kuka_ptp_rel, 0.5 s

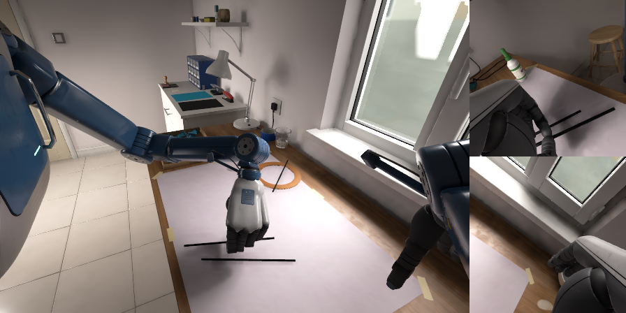R joints 56 53 -59 107 -136 73 -131, 777 -299 183, 0 0 -100, 100 0 0, 136, tips 21 -15 175, 30 148 177, 6 149 178, -18 150 173, -40 147 146. L joints 33 23 -49 101 77 -92 -53, 512 4 24, -15 7 -99, 39 92 0, 0, tips 25 -55 155, 26 -74 157, 9 -62 98, -14 -57 87, -30 -57 78. Torso joints 390. Camera 342 -401 566, 35 79 -50, 91 -41 0

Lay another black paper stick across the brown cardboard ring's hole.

L: PTP_REL {A1 -0.01, A2 0.11, A3 0.26, A4 0.09, A5 0.28, A6 -0.01, A7 0.15}
L: SET_middle({middle_x 0.2, middle_y -0.6, middle_z -4.0})
L: SET_ring({ring_x 0.2, ring_y -1.5, ring_z -3.3})
L: SET_little({little_x -0.9, little_y -1.6, little_z -3.7})
